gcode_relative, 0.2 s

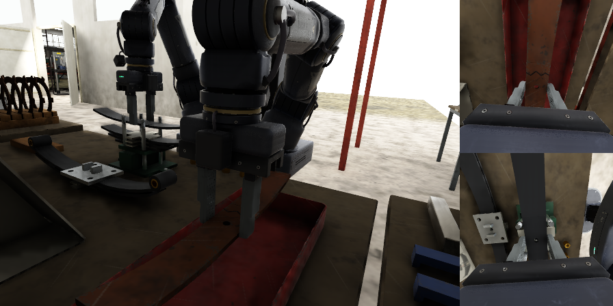R 420 -85 132, 0 0 -100, -100 -1 0, 45. L 657 331 88, 0 0 -100, -3 100 0, 45. Base. Camera 914 484 258, -82 -49 -28, -53 85 5

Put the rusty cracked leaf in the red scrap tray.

T1 G91 G1 X0.1 Y0.1 Z-3.0 A0.0 B0.0 C0.0 S34.1
T2 G91 G1 X-0.4 Y0.5 Z-3.2 A0.0 B0.0 C0.0 S34.0
